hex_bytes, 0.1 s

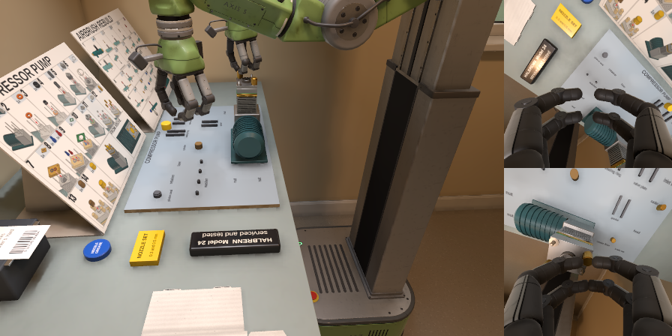R -19 280 910, 11 99 5, -42 0 91, 10, tips 19 -13 131, 18 13 131, -18 6 129, -18 -6 129. L -131 272 602, 0 100 0, -69 0 73, 15, tips 19 15 131, 18 -16 131, -18 -15 130, -18 15 130. Base. Camera 1278, 0 55 84, 100 0 0

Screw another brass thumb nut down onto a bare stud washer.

7FD7CD800853800A98FFF8008007F48007F37F38007FE7F08007FF7F0800800800800800800E1C800800800800800800800800800800800800800800800
